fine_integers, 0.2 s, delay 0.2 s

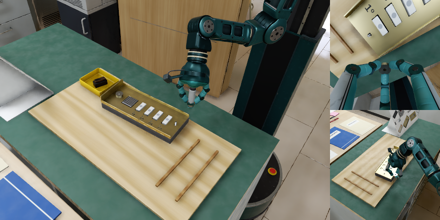R 408 -110 943, 0 0 -100, -87 -49 0, 21, tips 0 -18 152, 16 9 152, -16 9 152. Base. Camera 1028 234 1591, -58 -42 -70, -62 78 4
40786,-10956,94282,27094,-15861,-26,2057,0,-1835,15235,1610,930,15200,-1629,941,15207,0,0,0

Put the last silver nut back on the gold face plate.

47826,-11120,94514,27034,-15973,14,607,0,-734,14736,416,133,14598,-389,146,14518,-1,1,-1
